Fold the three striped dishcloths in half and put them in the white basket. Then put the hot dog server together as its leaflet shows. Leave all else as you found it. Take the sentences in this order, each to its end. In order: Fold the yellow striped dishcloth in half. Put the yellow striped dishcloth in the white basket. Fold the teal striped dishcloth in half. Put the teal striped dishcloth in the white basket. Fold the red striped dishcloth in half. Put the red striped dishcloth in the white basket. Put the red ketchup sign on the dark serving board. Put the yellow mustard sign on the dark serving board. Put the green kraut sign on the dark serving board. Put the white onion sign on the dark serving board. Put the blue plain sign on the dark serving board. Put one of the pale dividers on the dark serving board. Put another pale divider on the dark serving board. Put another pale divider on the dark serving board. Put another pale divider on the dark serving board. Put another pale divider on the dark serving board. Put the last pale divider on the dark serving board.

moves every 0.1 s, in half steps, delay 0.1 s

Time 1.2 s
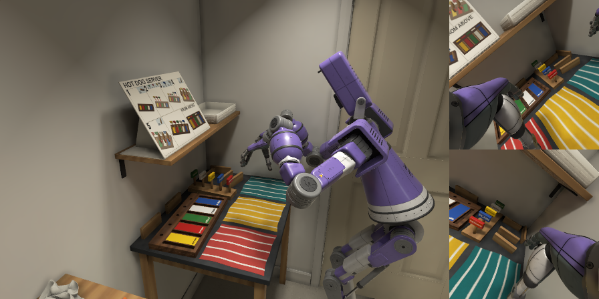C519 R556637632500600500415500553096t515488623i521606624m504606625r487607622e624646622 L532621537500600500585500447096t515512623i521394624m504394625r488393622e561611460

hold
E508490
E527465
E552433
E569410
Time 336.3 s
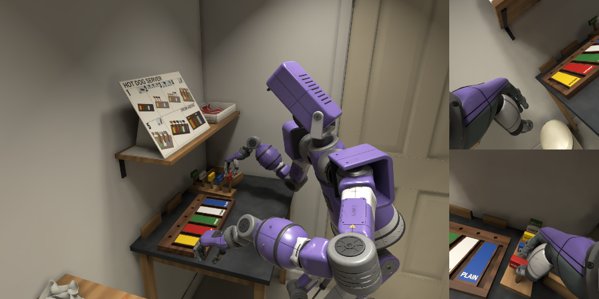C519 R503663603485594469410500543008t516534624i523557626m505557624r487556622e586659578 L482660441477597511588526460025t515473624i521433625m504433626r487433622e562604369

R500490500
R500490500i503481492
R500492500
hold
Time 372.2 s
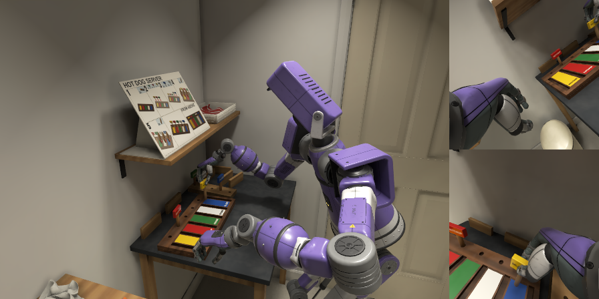C519 R468660574490594468404500530008t515534624i516558626m504556625r488553621e559656577 L482660441477597511588526460025t515473624i521433625m504433626r487433622e562604369

R488500434499496498500e481510471
R490500436500496500500e480512470
R488500434i497482492
R488500437500496500500
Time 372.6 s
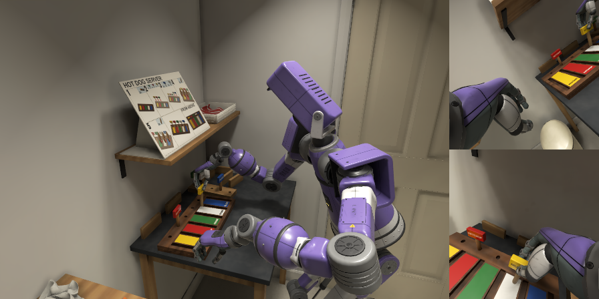C519 R466660560491594467404500527008t516533624i524556626m504556625r488555622e555658571 L482660441477597511588526460025t515473624i521433625m504433626r487433622e562604369

R487498435
R485500436500496500500
R482500436
R481500437500498500500
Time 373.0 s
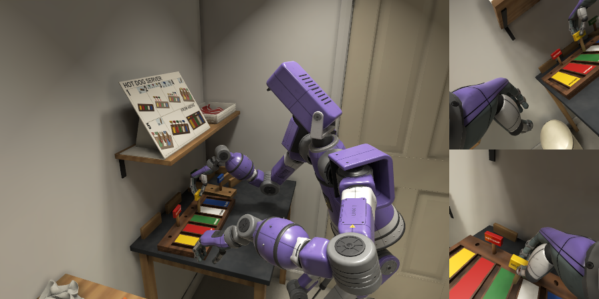C519 R463660546492594467403500525008t516533624i523556626m504556625r488555622e550659565 L482660441477597511588526460025t515473624i521433625m504433626r487433622e562604369

R479500438500498500500
R478500434498496501500
R477502432
R477502432500498500500
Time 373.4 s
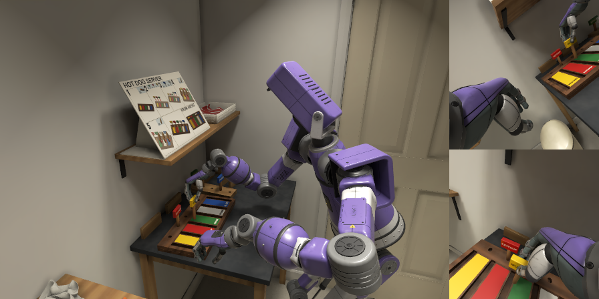C519 R458660532492594467403500523008t516533624i523556626m504556625r488555622e545658558 L482660441477597511588526460025t515473624i521433625m504433626r487433622e562604369

R476500433500498500500
R475500436500496500500
R475502439
R477502445500498500500
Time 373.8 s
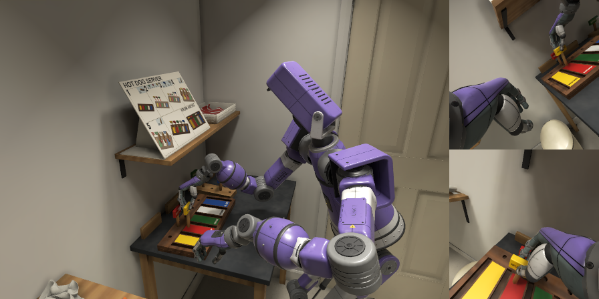C519 R453660518493594467402500521008t516533624i523556626m504556625r488555622e539657549 L482660441477597511588526460025t515473624i521433625m504433626r487433622e562604369

R476500448498496501500e476486481
R467502459r500494497e472478496
R458504474500498500500e470474493
R452506489500498500500e469474488
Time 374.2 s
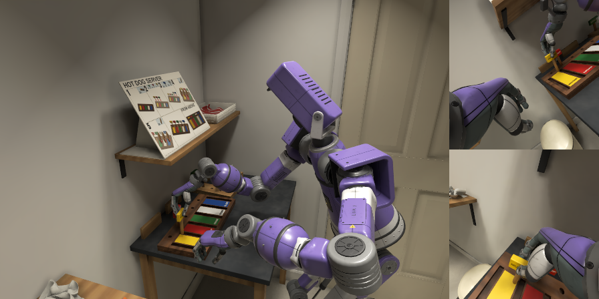C519 R446661507494594467402500519008t516533624i523556626m504556625r487555622e532652546 L482660441477597511588526460025t515473624i521433625m504433626r487433622e562604369

R450506497e473476490
R458504501500498503500e476478498
R472502503e484484505
R487502502e492492506
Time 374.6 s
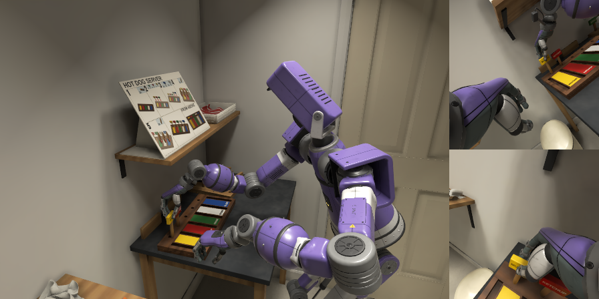C519 R438662506494594466401500517008t516533624i523556626m504556625r487555622e528648545 L482660441477597511588526460025t515473624i521433625m504433626r487433622e562604369

R497500500500500500500
hold
hold
R500500500500502500500
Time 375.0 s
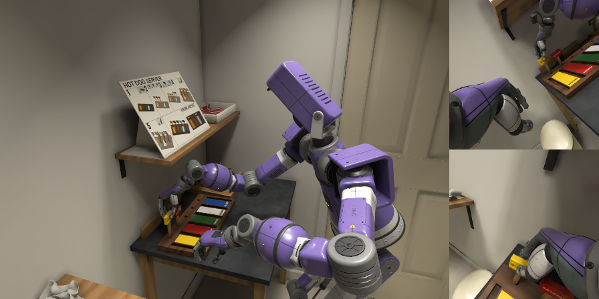C519 R436662507494594467401500517008t516533624i523556626m504556625r487555622e527647546 L482660441477597511588526460025t515473624i521433625m504433626r487433622e562604369

R498500501502504499500
R500500500503506500500i496481492
R500500500503506500500
R500502500504506499500
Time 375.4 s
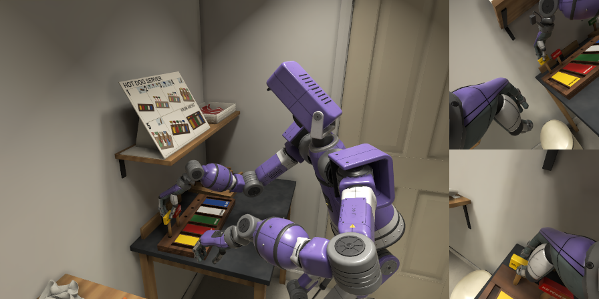C519 R436662507493595468402500521008t515534624i517558626m504556625r487553621e527647545 L482660441477597511588526460025t515473624i521433625m504433626r487433622e562604369

R498500501504508499500i503479491r501498499
R498500501503506500500
R500500500503504500500e498496507
Re497496510
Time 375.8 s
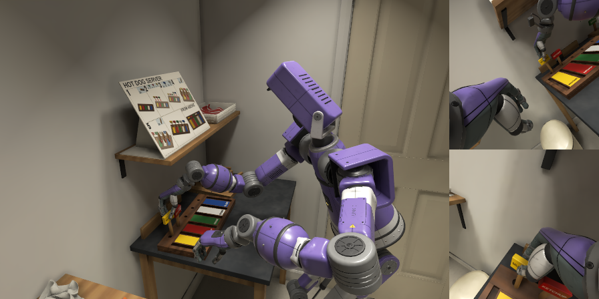C519 R435663507492595471403499525008t515534624i516558626m504556625r488552620e527647544 L482660441477597511588526460025t515473624i521433625m504433626r487433622e562604369

R500500503t501528488i504478491m501494497
hold
hold
hold
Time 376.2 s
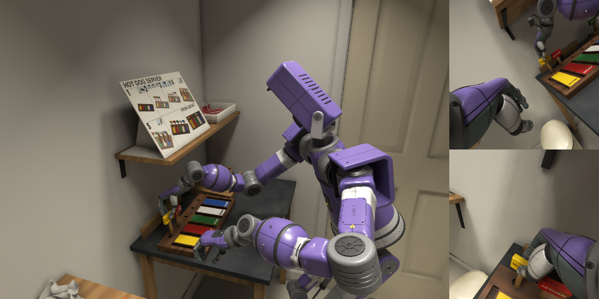C519 R436663507492595471403499525008t515534624i516557626m505556625r488552620e526647545 L482660441477597511588526460025t515473624i521433625m504433626r487433622e562604369

Ri504478490m500494497r500499500
R502500499498498501500
R500500497498496504500
R500498497498494504500
R502498499498494504500
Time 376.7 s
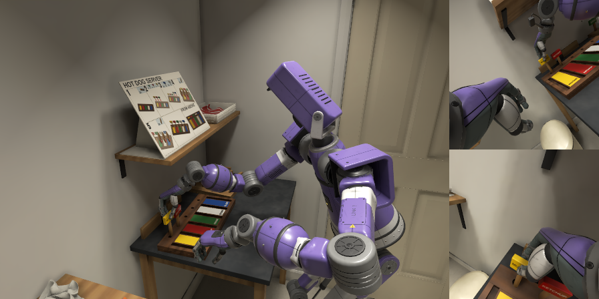C519 R436663507491595470403498524008t515534624i518557626m504556625r488553621e527647546 L482660441477597511588526460025t515473624i521433625m504433626r487433622e562604369

R502500499499494506500
R502500499499492506500
R500498500499492506500
R500498500496494505500
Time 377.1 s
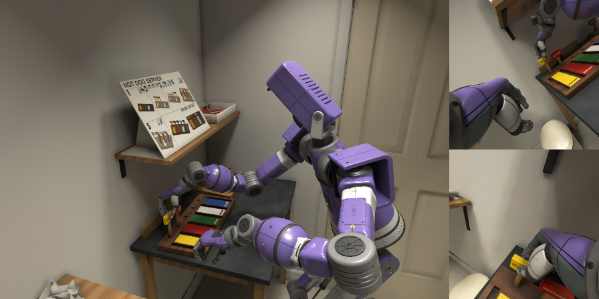C519 R436662507489594469402494518008t514534624i518557626m504556625r488554621e528648547 L482660441477597511588526460025t515473624i521433625m504433626r487433622e562604369

R500500497496494505500
R502500499498494504500
R502500499500494503500
R500500500500496503500
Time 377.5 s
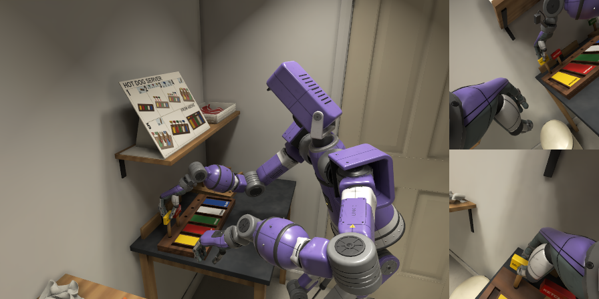C519 R436662506487593467401491514008t514534624i518557626m504556625r488554621e529649549 L482660441477597511588526460025t515473624i521433625m504433626r487433622e562604369

R500500500500498503500
hold
hold
hold
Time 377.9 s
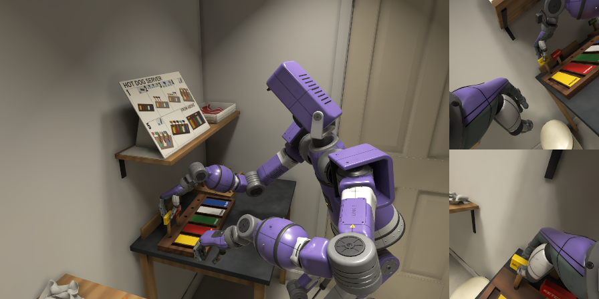C519 R436662506486593466401490512008t514534624i518557626m504556625r488554621e530649549 L482660441477597511588526460025t515473624i521433625m504433626r487433622e562604369

Rt499524490i502481492m500495497r500498499
Rt499521492i502483493m500496498
Rt498520493i500486494m500497498r500498499
Rt499519494i498490496m500497499
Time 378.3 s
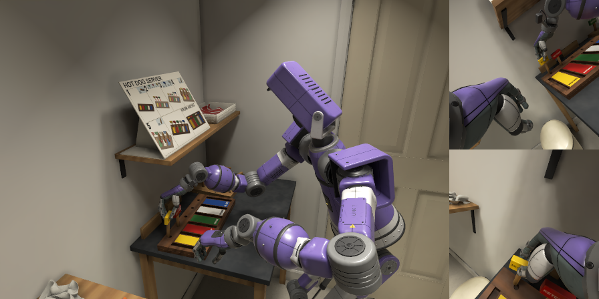C519 R436662506486593466401490512009t513532624i522556626m504556625r487556622e530649549 L482660441477597511588526460025t515473624i521433625m504433626r487433622e562604369

Rt500518494m500498499
Rt501517494r500497499
Rt501517495
Rt501516495i499491497
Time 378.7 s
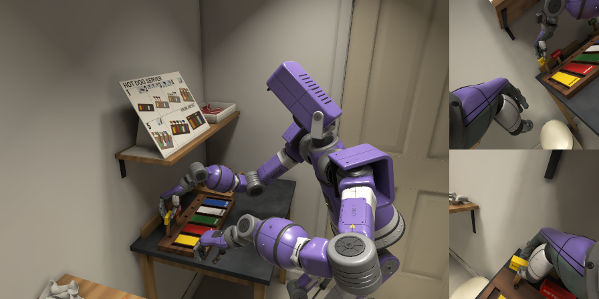C519 R436662506486593466401490512009t513532624i522556626m504557625r487556622e530649549 L482660441477597511588526460025t515473624i521433625m504433626r487433622e562604369

hold
hold
hold
R500500500500504497500m500498499
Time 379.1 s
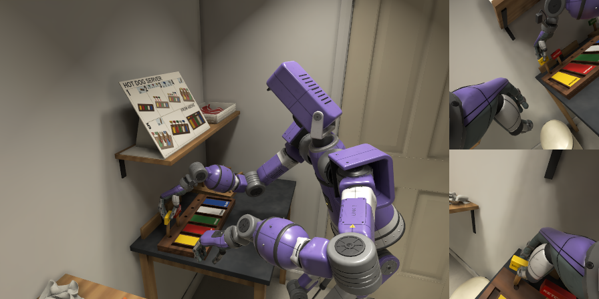C519 R436662506486593466401490512010t513532624i521557626m504557625r487556622e530649549 L482660441477597511588526460025t515473624i521433625m504433626r487433622e562604369

R500500500502506496500
R499500498502506496500
R499500498501508494500
R498500501501508494500t502515495i499490496
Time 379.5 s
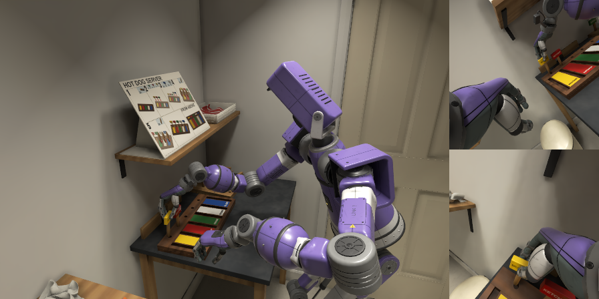C519 R436662506488594468402493517010t513532624i521557626m504557625r487556622e528649547 L482660441477597511588526460025t515473624i521433625m504433626r487433622e562604369

R498500501502508496500
R500500500502508496500
R500500500504508495500
R497500500504508495500
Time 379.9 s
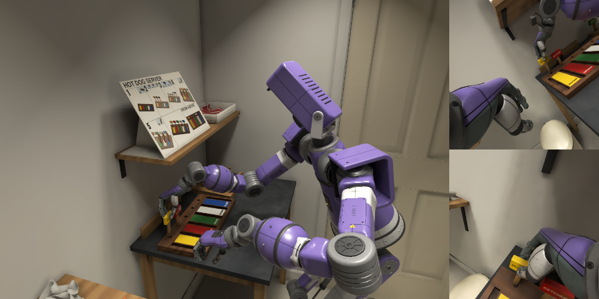C519 R436662506489595470403496523010t514532624i521557626m504557625r487555622e527648546 L482660441477597511588526460025t515473624i521433625m504433626r487433622e562604369

R497500500501508494500
R500500500501506494500
R500498500500504497500
R500500500502504499500
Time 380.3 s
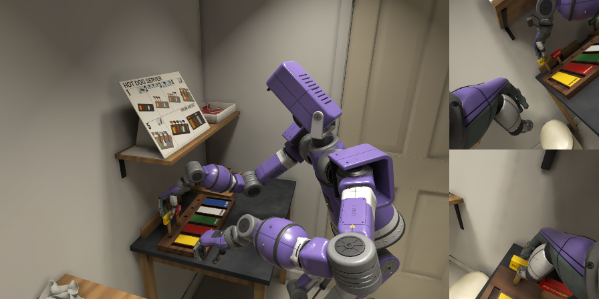C519 R435662506491595471404499527010t514532624i521557626m504557625r487555622e526647544 L482660441477597511588526460025t515473624i521433625m504433626r487433622e562604369

hold
hold
hold
R500500500498498501500
R501502502498496504500t503515495
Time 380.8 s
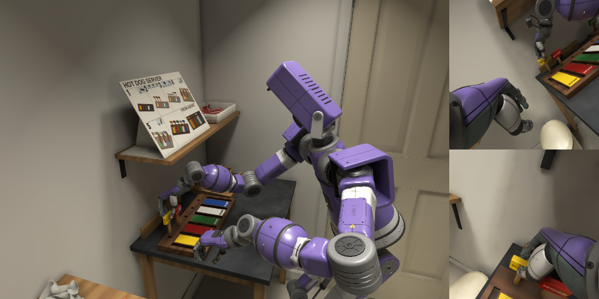C519 R435662506491596472404499528010t514532624i521557626m504557625r487555622e526647544 L482660441477597511588526460025t515473624i521433625m504433626r487433622e562604369

hold
R500504500
R500506500501500502500
R500508500
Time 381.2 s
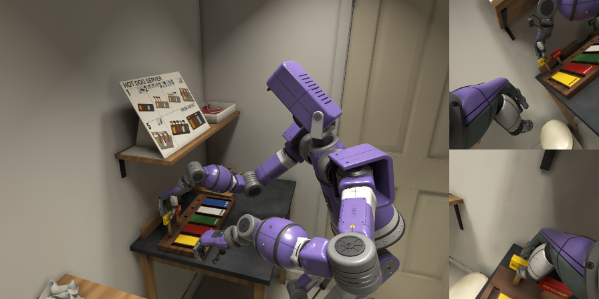C519 R435663507490595471404498527010t515533624i521557626m504557625r487555622e527648544 L482660441477597511588526460025t515473624i521433625m504433626r487433622e562604369

R500506500
R500506500
R500506500
R500506500
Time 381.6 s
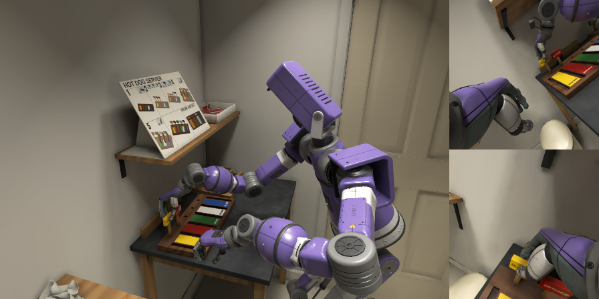C519 R435664507489595472404497527010t515533624i521557626m504557625r487555622e527648544 L482660441477597511588526460025t515473624i521433625m504433626r487433622e562604369

R500508500
R500508500
R500506500
R500506500
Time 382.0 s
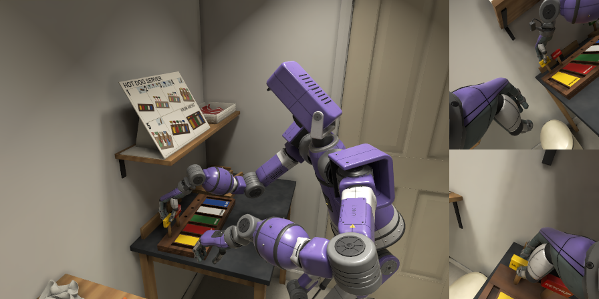C519 R435666507489595472404497527010t515533624i521557626m504557625r487555622e528649544 L482660441477597511588526460025t515473624i521433625m504433626r487433622e562604369

R500506500
R500506500t501515496m500499500r501497498
R500504500
R500506500
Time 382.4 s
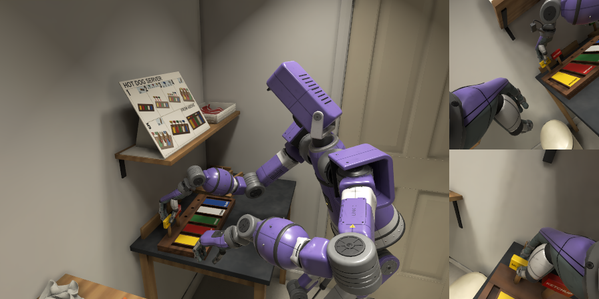C519 R435667507489595472404497527010t515533624i521557626m504557625r487555621e528649544 L482660441477597511588526460025t515473624i521433625m504433626r487433622e562604369

hold
Ri499489496r500498499
R500500500
hold
hold
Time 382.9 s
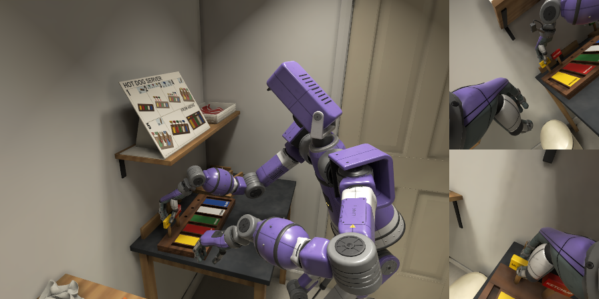C519 R435667506489595472404497527010t515533624i521557626m504557625r487555621e528649544 L482660441477597511588526460025t515473624i521433625m504433626r487433622e562604369

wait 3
Rt501509498i500493498r500499500
Rt500502500i500499500m500499500r500499500
Rt500499500i500501500m500501500r500501500
Rt500499500i500501500m500502500r500502500
Rt500498500i500502500m500503500r500503500
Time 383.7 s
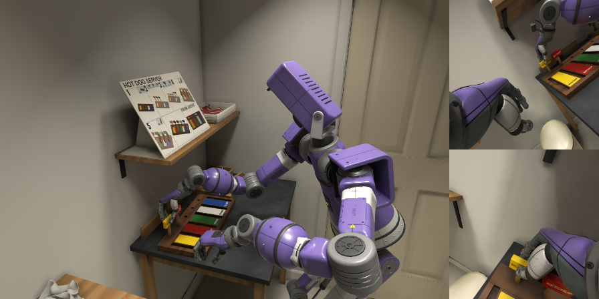C519 R435667506489595472404497527012t515531625i521559626m504558626r487556621e528649544 L482660441477597511588526460025t515473624i521433625m504433626r487433622e562604369

Rt500498500i500503500m500503500r500503500
Rt500495500i500508500m500507500r500509500
Rt500497499i500506499
Rt500499500
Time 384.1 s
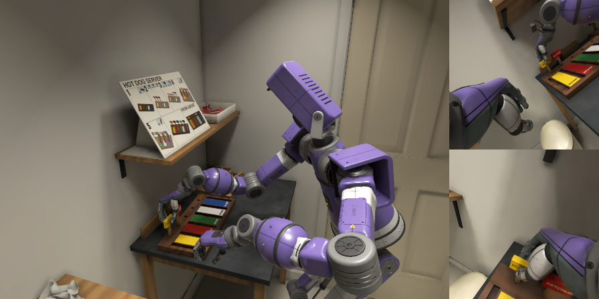C519 R435667507489595472404497527022t515527625i522564626m504564625r487563621e528649544 L482660441477597511588526460025t515473624i521433625m504433626r487433622e562604369

Rt500501500r501502500
hold
hold
hold
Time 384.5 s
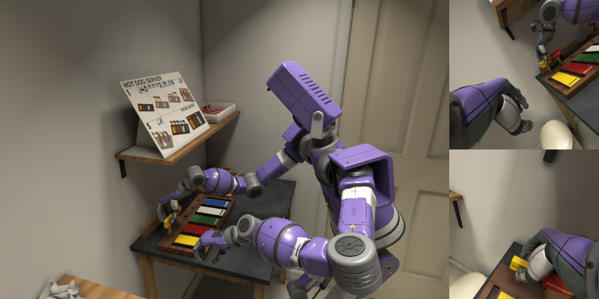C519 R435667507489595472404497527024t515528625i522566625m504566626r488566621e528649544 L482660441477597511588526460025t515473624i521433625m504433626r487433622e562604369

hold
hold
hold
hold
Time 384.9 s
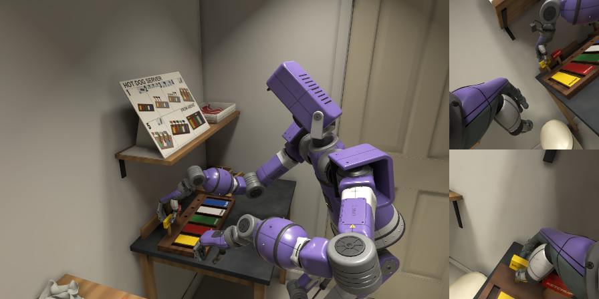C519 R435667507489595472404497527024t515528625i522566625m504566626r488566621e528649544 L482660441477597511588526460025t515473624i521433625m504433626r487433622e562604369

R500486500
R501470502
R507462510
R514466522497502500500
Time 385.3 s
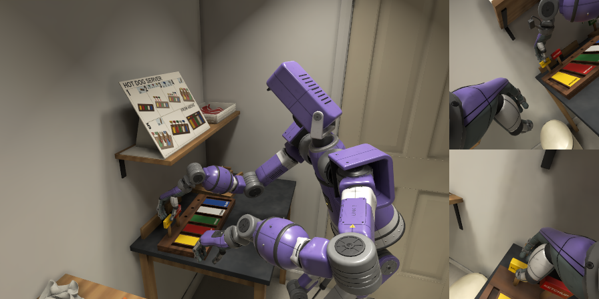C519 R436663507489595472404497527024t515528625i522566625m504566626r488566621e527648544 L482660441477597511588526460025t515473624i521433625m504433626r487433622e562604369

R523478545496506501500
R531490569494508502500
R530498577495508504500
R528500579497506502500
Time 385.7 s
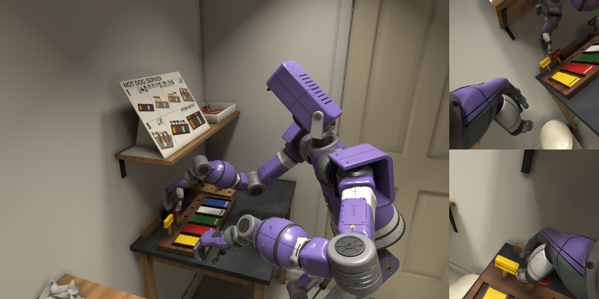C519 R442658520486594469405496532024t515528625i522566625m504566626r488566621e533651553 L482660441477597511588526460025t515473624i521433625m504433626r487433622e562604369

R526502575498504501500
R522502573501504502500
R520502577
R517500577501504502500
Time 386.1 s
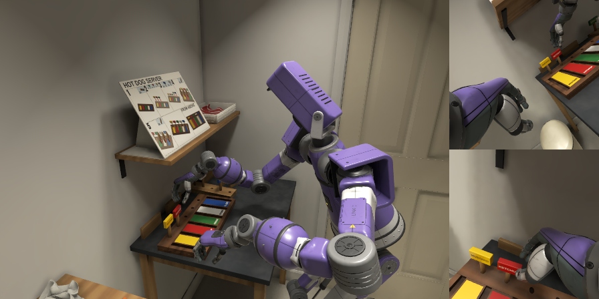C519 R446659535484594469406495535024t515528625i522566625m504566626r488566621e538653561 L482660441477597511588526460025t515473624i521433625m504433626r487433622e562604369

R517500577501504502500
R515502574501502502500
R513502575502504503500
R510502574
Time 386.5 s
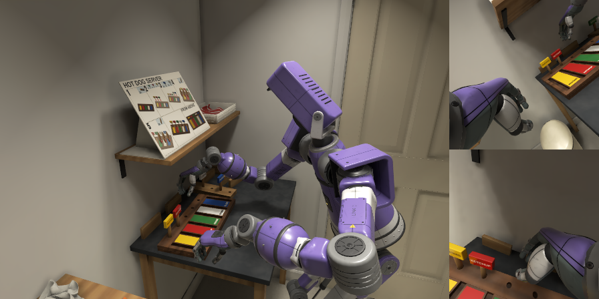C519 R450659553481594470408493537024t515528625i522566625m504566626r488566621e546653572 L482660441477597511588526460025t515473624i521433625m504433626r487433622e562604369

R509502576501504502500
R506502575502504503500
R504500579502504503500
R503500578500506503500
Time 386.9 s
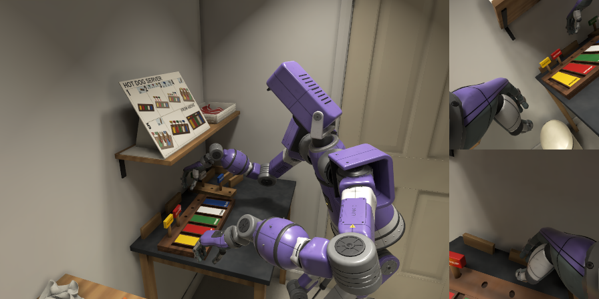C519 R451659570478594472409491540024t515528625i522566625m504566626r488566621e551651579 L482660441477597511588526460025t515473624i521433625m504433626r487433622e562604369

R501500579501506504500
R501504579502504503500
R501502579501504502500
R500500577501504502500
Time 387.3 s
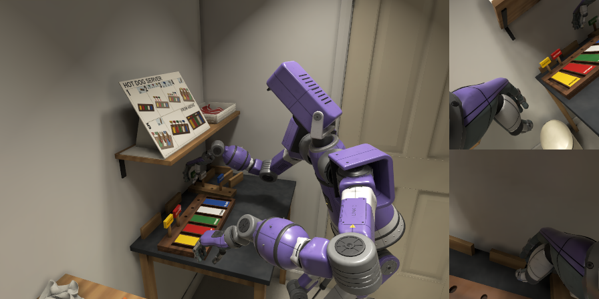C519 R451659587475593473410489543024t515528625i522566625m504566626r488566621e554648585 L482660441477597511588526460025t515473624i521433625m504433626r487433622e562604369

R501502579501504502500
R503502578501504502500
R504502576
R506502578501502502500
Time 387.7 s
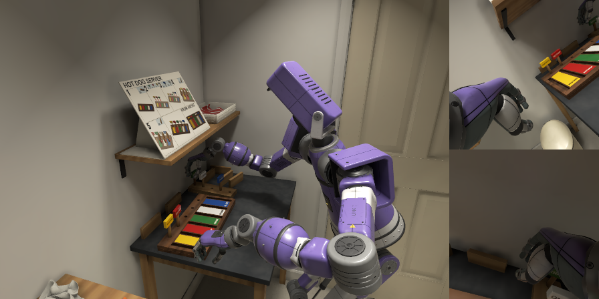C519 R452660604474593474411488545024t515528625i522566625m504566626r488566621e555643589 L482660441477597511588526460025t515473624i521433625m504433626r487433622e562604369

R507504577
R508506574
R506506568
R507508557
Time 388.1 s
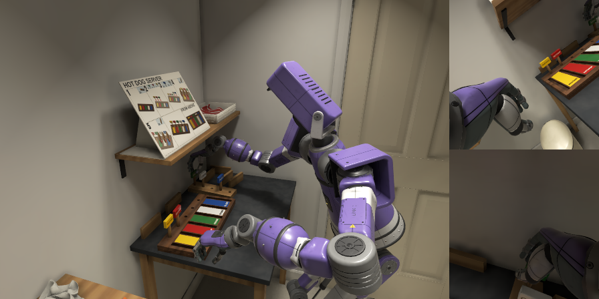C519 R453661619473593474412487545024t515528625i522566625m504566626r488566621e554640592 L482660441477597511588526460025t515473624i521433625m504433626r487433622e562604369

R505506541
R503504528
R500500513500502500500
R501500504
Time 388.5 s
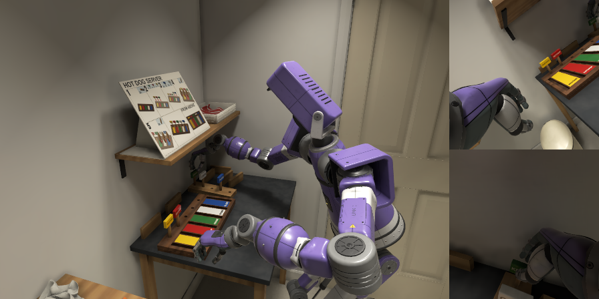C519 R454662627473593474412487546024t515528625i522566625m504566626r488566621e552636594 L482660441477597511588526460025t515473624i521433625m504433626r487433622e562604369

hold
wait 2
R499504498
R499506498
R500508500
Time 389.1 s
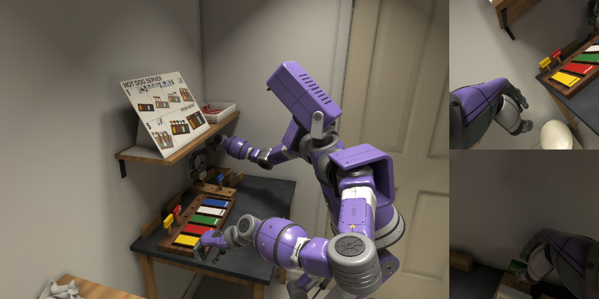C519 R454662627473593475412487546024t515528625i522566625m504566626r488566621e553636594 L482660441477597511588526460025t515473624i521433625m504433626r487433622e562604369

R500510500502500499500
R498512501
R498512501
R499512498
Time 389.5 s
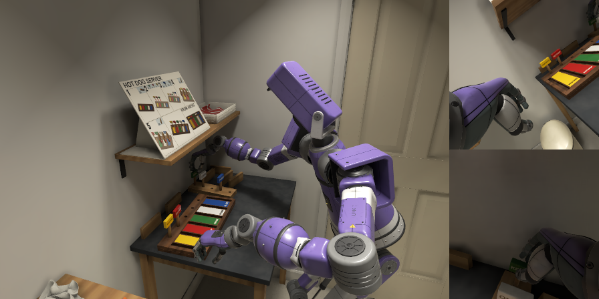C519 R454664627473593475412487546024t515528625i522566625m504566626r488566621e552637594 L482660441477597511588526460025t515473624i521433625m504433626r487433622e562604369

R499512498
R498512501
R498510501
R500510500
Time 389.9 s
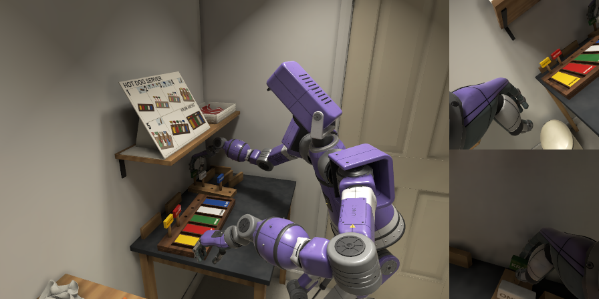C519 R454667627473593475412487546024t515528625i522566625m504566626r488566621e552637593 L482660441477597511588526460025t515473624i521433625m504433626r487433622e562604369

R499510498
hold
R500502500
hold
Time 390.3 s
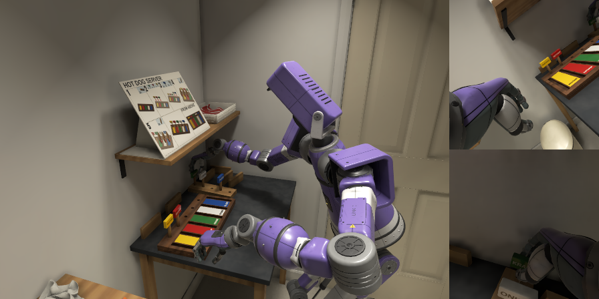C519 R453669627473593475412487546024t515528625i522566625m504566626r488566621e552638593 L482660441477597511588526460025t515473624i521433625m504433626r487433622e562604369

hold
Rt500502500m500499500
Rt500506500i499495500m500494500r500496500
hold
Rt500506500i500495500m500494500r500495500
Rt500505500i500495500m500494500r500495500
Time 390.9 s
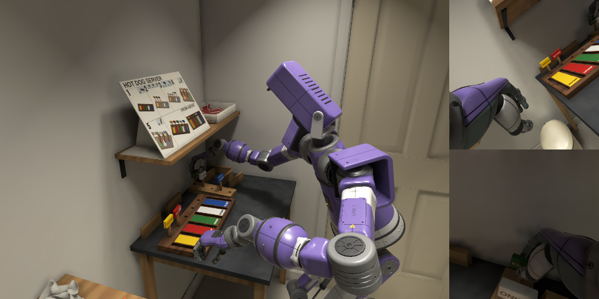C519 R453669627473593475412487546014t515533625i521562625m504561626r488563621e552638593 L482660441477597511588526460025t515473624i521433625m504433626r487433622e562604369

Rt500501500i500495500m500497500r500495500
Rt500505498i500498499r500494500
Rt501512496i500496498m501497498r500495500
Rt502518494i500494497m501496497r500497500
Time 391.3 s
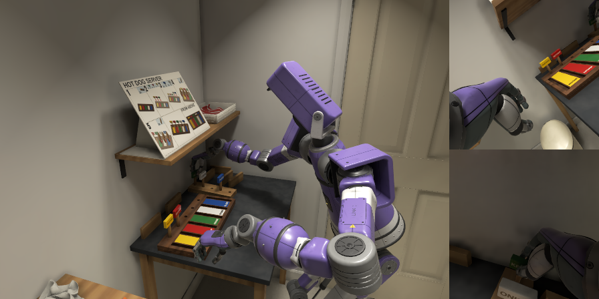C519 R453668627473593475412487546011t515533625i521560625m504558626r488557622e552638593 L482660441477597511588526460025t515473624i521433625m504433626r487433622e562604369

Rt501518494i499492497r500498499
Ri499491497m500496498r500497499
Rt500516494m500495498
hold
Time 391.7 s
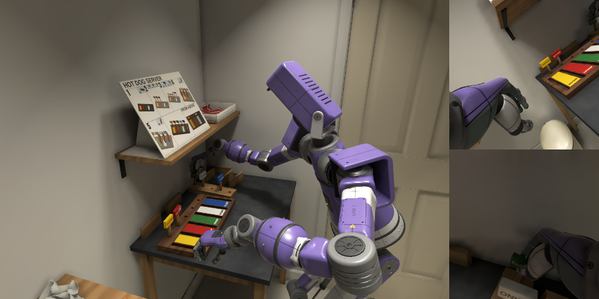C519 R453669627473593475412487546009t516535624i521560625m504558625r487556622e552638593 L482660441477597511588526460025t515473624i521433625m504433626r487433622e562604369

hold
R500498500
R500494500
R500488500
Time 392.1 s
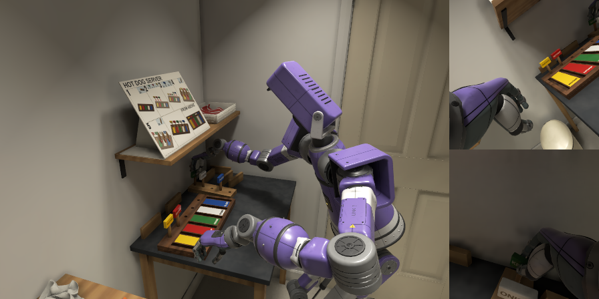C519 R453668627473593475412487546009t516535624i520560625m504558625r487555622e552637593 L482660441477597511588526460025t515473624i521433625m504433626r487433622e562604369

R500484500
R500484500
R500484500
R500484500t499516495m500496499r501497499
